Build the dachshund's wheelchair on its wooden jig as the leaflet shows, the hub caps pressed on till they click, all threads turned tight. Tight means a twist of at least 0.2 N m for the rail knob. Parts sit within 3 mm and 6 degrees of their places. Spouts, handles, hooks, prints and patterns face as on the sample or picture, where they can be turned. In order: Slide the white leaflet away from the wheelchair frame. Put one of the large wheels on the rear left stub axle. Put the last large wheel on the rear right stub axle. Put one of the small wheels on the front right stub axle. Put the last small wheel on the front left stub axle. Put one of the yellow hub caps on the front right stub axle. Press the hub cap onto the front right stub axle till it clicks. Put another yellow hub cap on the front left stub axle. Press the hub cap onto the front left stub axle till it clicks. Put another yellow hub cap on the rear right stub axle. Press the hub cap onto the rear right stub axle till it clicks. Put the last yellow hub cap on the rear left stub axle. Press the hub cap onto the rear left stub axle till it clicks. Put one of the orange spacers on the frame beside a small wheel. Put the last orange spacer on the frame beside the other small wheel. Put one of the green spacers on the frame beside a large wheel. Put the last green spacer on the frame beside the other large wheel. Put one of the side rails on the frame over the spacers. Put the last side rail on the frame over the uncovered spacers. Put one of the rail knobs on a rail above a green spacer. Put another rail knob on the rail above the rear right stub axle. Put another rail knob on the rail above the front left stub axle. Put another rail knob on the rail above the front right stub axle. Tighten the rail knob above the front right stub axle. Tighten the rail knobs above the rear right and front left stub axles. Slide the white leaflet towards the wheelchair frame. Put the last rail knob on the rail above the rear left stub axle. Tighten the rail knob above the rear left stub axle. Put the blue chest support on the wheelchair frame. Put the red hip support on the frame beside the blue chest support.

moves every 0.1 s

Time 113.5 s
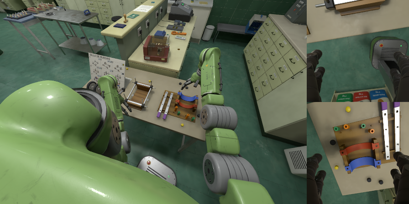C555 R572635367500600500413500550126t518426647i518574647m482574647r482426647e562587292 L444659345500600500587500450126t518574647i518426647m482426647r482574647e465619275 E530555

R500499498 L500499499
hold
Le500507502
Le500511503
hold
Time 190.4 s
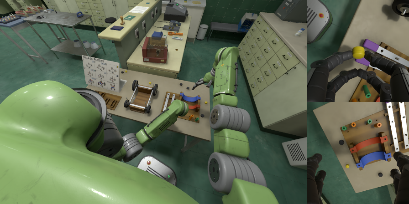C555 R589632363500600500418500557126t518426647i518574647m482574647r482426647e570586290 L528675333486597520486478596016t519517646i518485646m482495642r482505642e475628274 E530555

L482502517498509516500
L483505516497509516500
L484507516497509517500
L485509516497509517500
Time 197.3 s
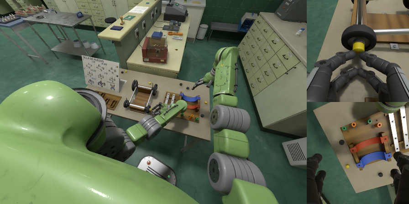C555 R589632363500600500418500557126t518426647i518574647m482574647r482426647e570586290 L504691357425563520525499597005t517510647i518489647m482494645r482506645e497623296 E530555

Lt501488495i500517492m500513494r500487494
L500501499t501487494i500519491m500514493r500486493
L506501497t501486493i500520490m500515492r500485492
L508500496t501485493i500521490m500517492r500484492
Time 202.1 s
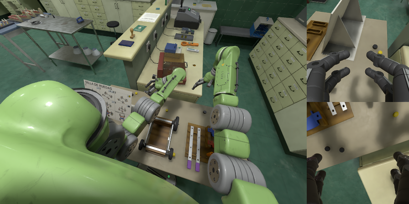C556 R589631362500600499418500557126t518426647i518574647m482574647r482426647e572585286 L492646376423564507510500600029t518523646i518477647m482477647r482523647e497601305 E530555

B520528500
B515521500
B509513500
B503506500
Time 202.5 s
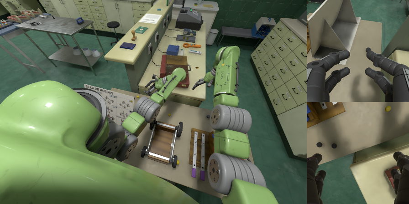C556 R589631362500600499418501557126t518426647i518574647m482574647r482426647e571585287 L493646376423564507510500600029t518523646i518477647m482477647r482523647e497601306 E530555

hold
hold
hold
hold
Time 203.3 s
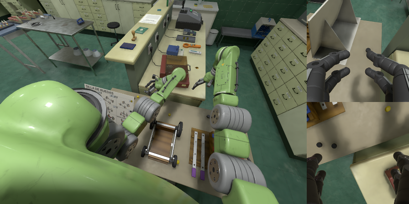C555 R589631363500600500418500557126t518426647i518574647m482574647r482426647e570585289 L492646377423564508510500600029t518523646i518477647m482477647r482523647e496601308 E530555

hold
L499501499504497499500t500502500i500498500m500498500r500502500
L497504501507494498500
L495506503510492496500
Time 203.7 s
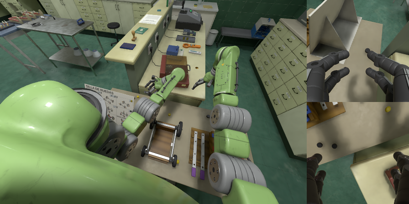C555 R589631363500600500418500557126t518426647i518574647m482574647r482426647e570585290 L491647378424565508504492600033t518524646i518476647m482476647r482524647e495603309 E530555

L494507504513490495500
L493507504515488495500
L494507503515488495500
L494507502515489495500
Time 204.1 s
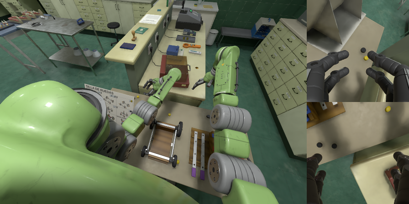C555 R589631363500600500418500557126t518426647i518574647m482574647r482426647e570585289 L489651380428569509485471595033t518525646i518476647m482475647r482525647e493609308 E530555

L494507503515489496500
L494508504514489496500
L494508504514489495500
L494508503515489495500
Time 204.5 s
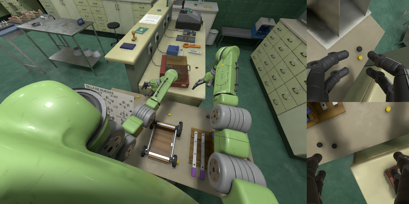C555 R589631363500600500418500557126t518426647i518574647m482574647r482426647e570585289 L486655382431571513467453582033t518525646i518476647m482475647r482525647e491615308 E530555

L494507503515488495500
L494507503514488495500
L494507503514489495500
L495508503514489495500
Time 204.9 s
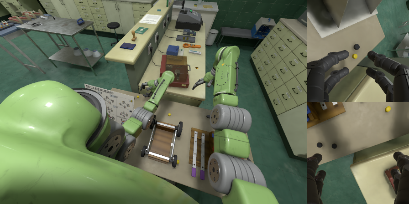C555 R589631363500600500418500557126t518426647i518574647m482574647r482426647e570585289 L484658384434573516450440563033t518525646i518476647m482475647r482525647e489620307 E530555

L495508503515489495500
L494507504515489496500
L494508503514489496500
L494508503514489495500
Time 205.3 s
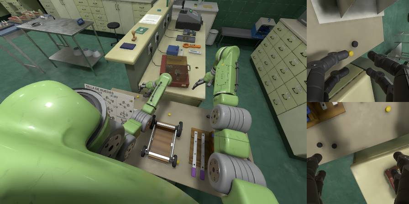C555 R589631363500600500418500557126t518426647i518574647m482574647r482426647e570585289 L481662387435573521437433539033t518525646i518476647m482475647r482525647e487625305 E530555

L494507503515488495500
L495507503515488495500
L495508503515489495500
L494508504514489495500
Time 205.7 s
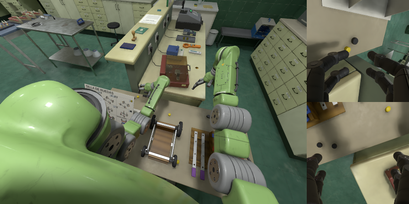C555 R589631363500600500418500557126t518426647i518574647m482574647r482426647e570585289 L479666389437573526427432511033t518525646i518476647m482475647r482525647e485629303 E530555

L494507504514489495500
L494507503515489495500
L495508503515489495500
L495508503515488495500
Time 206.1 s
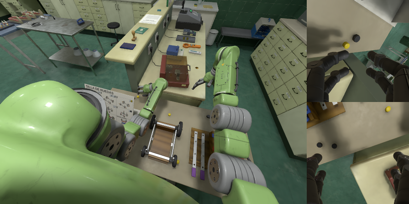C555 R589631363500600500418500557126t518426647i518574647m482574647r482426647e570585289 L477670391437571531423439484033t518525646i518476647m482475647r482525647e483632302 E530555

L494507503514488496500
L494508503514489496500
L495508504515489495500
L495507504515489495500
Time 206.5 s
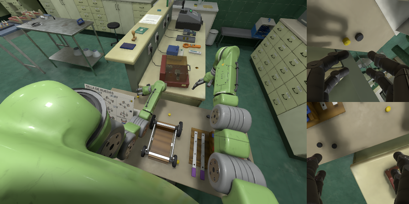C555 R589631363500600500418500557126t518426647i518574647m482574647r482426647e570585289 L474674394436568535424450458033t518525646i518476647m482475647r482525647e482634301 E530555

L494507503515489495500
L494508503515489495500
L495508503514489495500
L495508504514489495500
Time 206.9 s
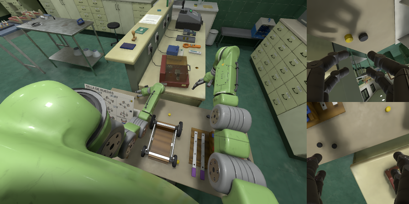C555 R589631363500600500418500557126t518426647i518574647m482574647r482426647e570585289 L471678396434565538430467436033t518525646i518476647m482475647r482525647e482636300 E530555

L495508504515488495500
L495508503515488495500
L495508503514489495500
L494508503514490496500
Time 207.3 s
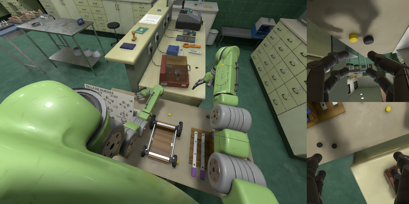C555 R589631363500600500418500557126t518426647i518574647m482574647r482426647e570585289 L469681398432561540442488420033t518525646i518476647m482475647r482525647e481637301 E530555

L494509503513490496500
L494511503509493497500
L495510503505496498500
L497506500
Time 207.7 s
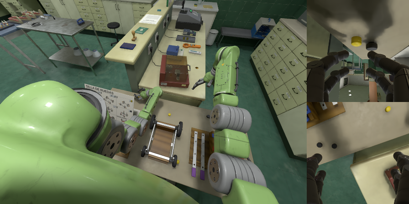C555 R589631363500600500418500557126t518426647i518574647m482574647r482426647e570585289 L466686400430559541450500414033t518525646i518476647m482475647r482525647e482636303 E530555

L499501499
hold
hold
hold
hold
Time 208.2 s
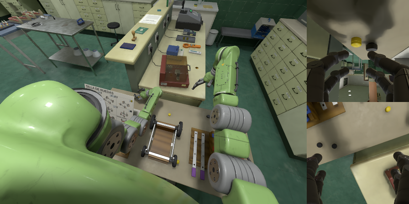C555 R589631363500600500418500557126t518426647i518574647m482574647r482426647e570585289 L466686400430559541449500414033t518525646i518476647m482475647r482525647e481636303 E530555

L497508503
L495516506501501500500
L494516505
L495511502
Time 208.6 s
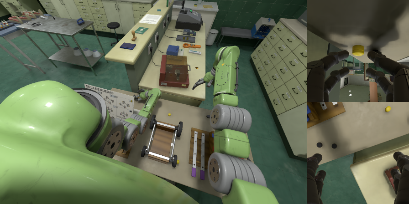C555 R589631363500600500418500557126t518426647i518574647m482574647r482426647e570585289 L464693402430558542449500414033t518525646i518476647m482475647r482525647e481636305 E530555

L497505500
hold
L500499498
Lt500497500i500503500m500503500r500497500
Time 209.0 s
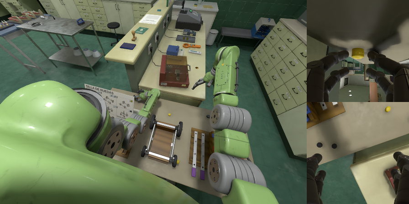C555 R589631363500600500418500557126t518426647i518574647m482574647r482426647e570585289 L464694402431559542449500414033t518525646i518476647m482475647r482524647e481636306 E530555

Lt500492500i500509500m500508500r500491500
Lt500496500i500503500m500503500r500497500
Lt500494498i500510497m500510497r500490497
L500499499t500498500i500503500m500502500r500498500
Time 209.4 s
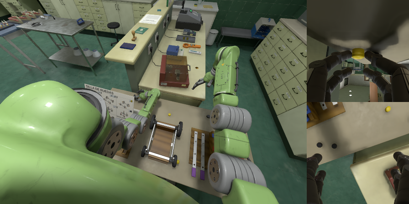C555 R589631363500600500418500557126t518426647i518574647m482574647r482426647e570585289 L464694402431559542449500414020t518518646i518482646m482483645r482516645e481636306 E530555

Li500501500m500504500r500496500
Lt500501500i500499500m500502501r500498501
Lt500497499i500505498m500503499r500497499
Lt500489496i500517494m500513494r500487494
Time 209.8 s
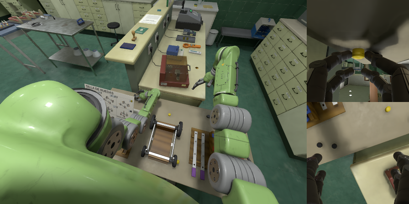C555 R589631363500600500418500557126t518426647i518574647m482574647r482426647e570585289 L464694402431559542449500414020t518518646i518483646m482486646r482513646e481636306 E530555

Lt500482493i500526489m500522489r500478489
Lt500480491i500528486m500523488r500477488
Lt500479490i500528486m500517491
Lt500479491
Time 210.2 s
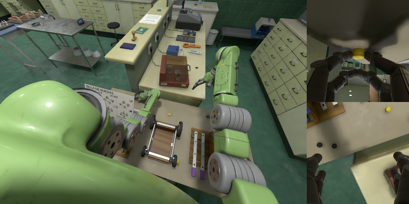C555 R589631363500600500418500557126t518426647i518574647m482574647r482426647e570585289 L464694402431559542449500414016t518517646i518484646m482494642r482505642e481636306 E530555

hold
Lt500480491
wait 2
R508500489500503500500t500505500i500495500m500495500r500505500 L502492498
R516502479499507499500t500511500i500489500m500489500r500511500 L505485496
R524504468499512499500t500511500i500489500m500489500r500511500 L516480489500499498500
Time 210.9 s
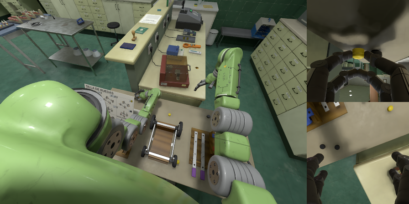C555 R592632359501600499421501561120t518432647i518568647m482568647r482432647e572587286 L465691401431559542449500414016t518516646i518484646m482494642r482505642e481636304 E530555

R530506459498515498500t500509499i500489499m500489499r500511499 L527478482499499497500
R532507453497516498500t500507500i500489500m500489500r500511500 L535476478498498494500
R530508452497516498500t500505500i500489500m500489500r500511500e508507471 L539476475497498490500e506499498
R528509452497516497500t500506500i500488500m500488500r500512500e506505470 L540477474495498488500e508497495
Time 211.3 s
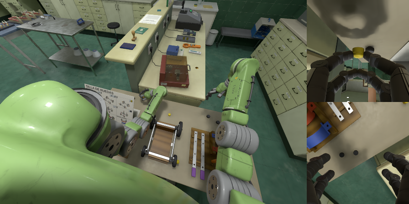C555 R605635341503600496437505578095t518442647i518554647m482554647r482446647e575593274 L479681393436566539450503413015t518516646i518485645m482494642r482505642e483637300 E530555

R527509452497516497500t500507500i500489500m500489500r500511500 L540478473494498487500
R526510452497516497500t500508500i500489500m500489500r500511500e504505472 L540478472494498487500e506497501
R525510452496516497500t500508500i500488500m500488500r500512500 L540478472493498488500
R525510451496516497500t500508500i500488500m500488500r500512500 L540479471492499489500
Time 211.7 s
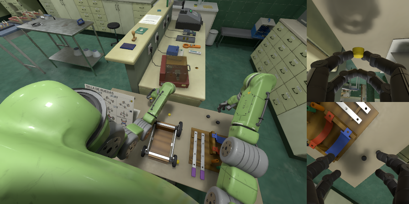C555 R617640320506599492458510590073t518452647i518540647m482540647r482460647e576596260 L497673381449580531453505412015t518516646i518485645m482494642r482505642e487636298 E530555

R525510451497516496500t500509500i500488500m500488500r500512500 L539480470492500489500
R524510450497517496500t500509500i500488500m500488500r500512500 L539481468492500489500
R523509450497516496500t500511500i500495500m500495500r500505500 L538482468491500489500
R523510450496516496500t500512500i500495500m500495500r500505500 L537483467491501489500
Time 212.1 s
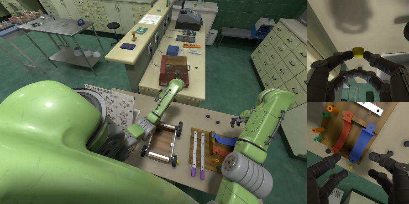C555 R628644299508599486482515597048t518463647i518527647m482527647r482473647e576601249 L515665368464590522453502412015t518516646i518485645m482494642r482505642e491632297 E530555

R522510451496516496500t500512500 L537484466491501490500
R521510450497516496500t500504499i500491498m500491498r500509498 L536485465490501491500
R521510450497516495500t500514496i500476492m500476492r500524492 L534485463490502491500
R521510450497516495500t500503499i500497499m500497499r500503499 L533487461490503491500
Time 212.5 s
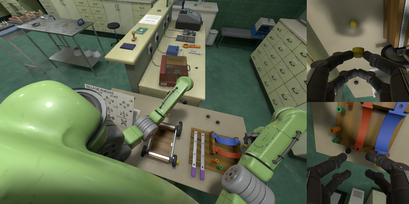C555 R638649277510597480507519598026t518475646i518517645m482517645r482483645e576606240 L531659353477597510450497413015t518516646i518485645m482494642r482505642e493620294 E530555

R520510451497516495500t500500501i500507502m500507502r500493502 L532489460490503492500
R520510451497516495500 L530491458490503493500
R521509451497516495500t500498501 L528492457489503493500
R520509450497516495500e502508488 L526495455489503493500
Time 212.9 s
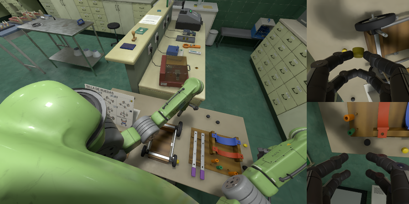C555 R648653256511596474532521592032t518476646i518523646m482523646r482477646e577612233 L545655335488599497446491417015t518516646i518485645m482494642r482505642e494612290 E530555

R519509450497516494500e503507488 L523497453489504494500
R519509450497515494500e504508489 L519500451489504494500
R520508451498515494500e507509490 L515504450489504495500e495500487
R520508451498516494500e509508490 L510507449489505495500e493501486
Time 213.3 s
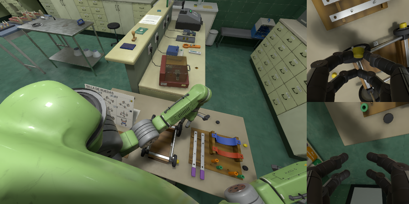C555 R657657234512594468554521581032t518475646i518524647m482524647r482476647e579615228 L555655313496598482439483422015t518516646i518485645m482494642r482505642e494611285 E530555

R519507451498516494500e506503495 L506509449489505495500e491507486
R519507451498516493500e505499494 L500513450489505496500e488512486
R520507451498516493500e505497494 L496516451489505497500e486513487
R521507451498516494500e507497494 L491519455490504498500e484516487
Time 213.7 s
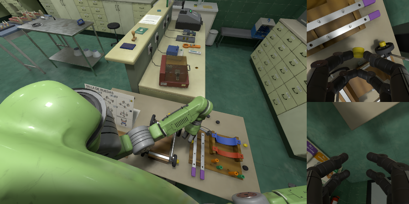C555 R666661212512592463575517565032t518475646i518524647m482524647r482476647e583614224 L556660291499595467432476431015t518516646i518485645m482494642r482505642e488615279 E530555

R521506451499516494500 L488519460491504498500
R521505453499515494500 L490514471493503498500
R520504458499513494500 L492509482495502499500
R514503469499510495500 L495505492
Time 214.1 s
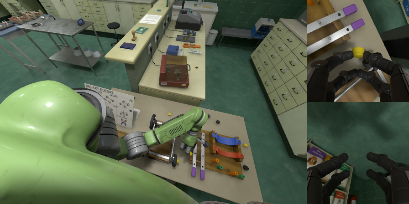C555 R676663191510591459588511546032t518475646i518524647m482524647r482476647e593613218 L553665278500591458429471436015t518516646i518485645m482494642r482505642e482620275 E530555

R509501480499506496500 L497502498
R504499491 L498500500499500500500
R500498498500501499500
hold
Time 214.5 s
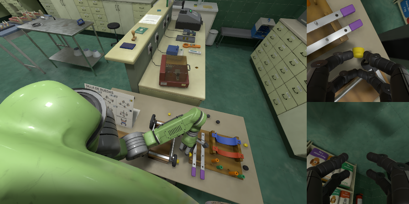C555 R678664186510590458591508540032t518475646i518524647m482524647r482476647e595614217 L552666277500590457429470437015t518516646i518485645m482494642r482505642e482621275 E530555

hold
hold
hold
R499499501 L498500500
R498499502 L497500500
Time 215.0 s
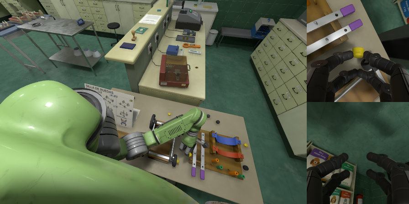C555 R679664186510590458591508540032t518475646i518524647m482524647r482476647e595614217 L552666277499590457429469437015t518516646i518485645m482494642r482505642e482621275 E530555

hold
hold
hold
B500500501
B500500506
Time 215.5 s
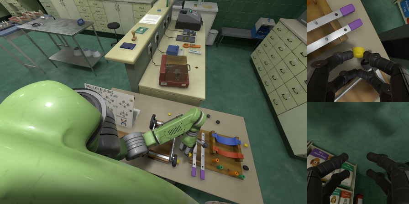C555 R678664186510590458591508540032t518475646i518524647m482524647r482476647e595614217 L552666277500590457429470437015t518516646i518485645m482494642r482505642e482621275 E530555

B500500516
B500500529
B499500540
L498500501 B499500549
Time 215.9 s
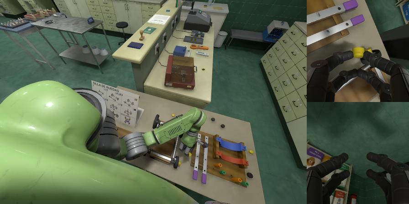C555 R678664187510590458591508540032t518475646i518524647m482524647r482476647e595614217 L552666277499590457429470437015t518516646i518485645m482494642r482505642e481621275 E530555

B499500558
B500500565
B499501571
B499501575
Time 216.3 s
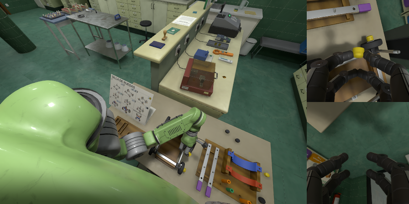C555 R678664187510590458591508540032t518475646i518524647m482524647r482476647e595614217 L552666277499590457429470437015t518516646i518485645m482494642r482505642e482621275 E530555

B499500577
B499500576
R499499499 Lt500480491i500527488 B499500574
B499500571
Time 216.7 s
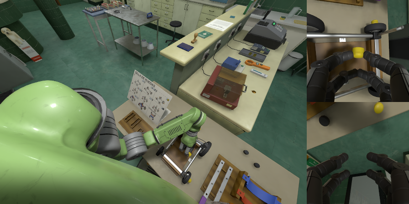C555 R678664186510590458591508540032t518475646i518524647m482524647r482476647e595614217 L552666277500590457429469437015t518516646i518485646m482494642r482505642e482621274 E530555

B499500565
B500500558
Lt500481491i500528486 B500500549
B500500540
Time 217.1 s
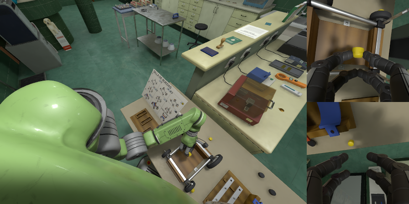C555 R679664186510590458591508540032t518475646i518524647m482524647r482476647e595614217 L552666277500590457429470437015t518515646i518484646m482494642r482505642e482621275 E530555

B499500529
B499500517
hold
hold
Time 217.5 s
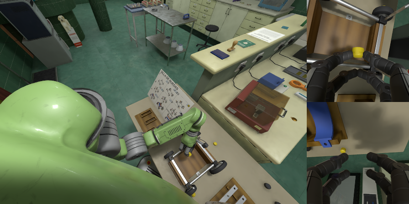C555 R679664186510590458591508540032t518475646i518524647m482524647r482476647e595614217 L552666277500590457429470437015t518515646i518484646m482494642r482505642e482621274 E530555

hold
hold
hold
hold
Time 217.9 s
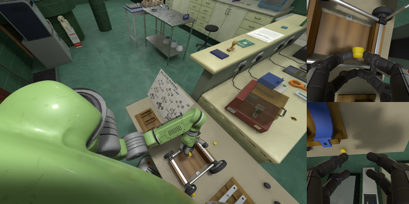C555 R678664186510590458591508540032t518475646i518524647m482524647r482476647e595614217 L552666277499590457429470437015t518515646i518484646m482494642r482505642e482621275 E530555

hold
hold
E496500
E477500
E446501
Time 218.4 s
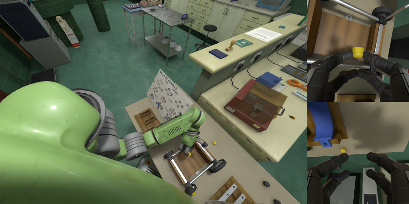C555 R680664191511590458590508542032t518475646i518524647m482524647r482476647e595614219 L551666279501590457430470435015t518515646i518484646m482494642r482505642e481621274 E529555

E414502
E392502
E388502
Lm500515491r500484491 E403501
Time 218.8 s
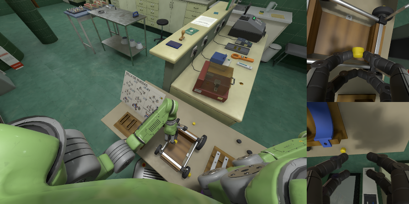C556 R682664265527590466566508575032t518475646i518524647m482524647r482476647e593613257 L529666294518590461462470413015t518515646i518484646m482494642r482505642e466621261 E505556

Lt500482491i500529485r500485491 E434501
hold
Lm500514492r500486492
hold
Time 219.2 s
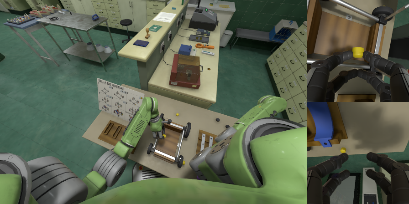C556 R670664304534590473547508588032t518475646i518524647m482524647r482476647e586613276 L514666298526590466482470406015t518515646i518485646m482494642r482505642e461620252 E492556

Lm500513492r500487492
hold
Lm500512492r500488492
Lm500513492r500487492
L490502499500501499500r500486492
L478506500500501497500m500514493r500486493
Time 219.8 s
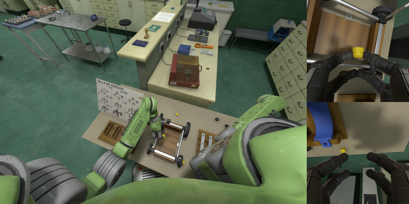C556 R670664305534590473547508588032t518475646i518524647m482524647r482476647e585613277 L512666298526590466482470406015t518515646i518485646m482494641r482505641e460620252 E492556

L464511499500502494500m500515493
L454516497500503492500t500482492r500485493
L452522492500503490500
L455527486499503489500m500516492r500484492
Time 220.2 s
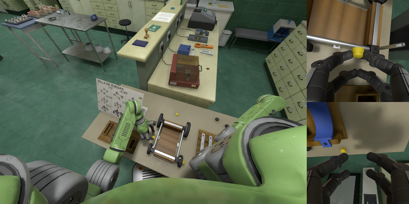C556 R670663305534590473547508588032t518475646i518524647m482524647r482476647e586613277 L495673297536586465476472407015t518515646i518485646m482494641r482505642e454622244 E492556

L465531480498504489500m500515492r500485492
L475534477498504490500m500516492r500484492
L486528479498502493500e499505487
L495519484499501496500e500502490
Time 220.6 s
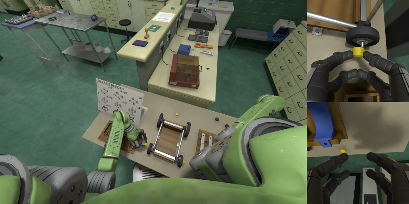C556 R670664305534590473547508588032t518475646i518524647m482524647r482476647e586613277 L484686288547579460467474409015t518515646i518485646m482494642r482505642e453625237 E492556

L499509491
L499503495
hold
hold
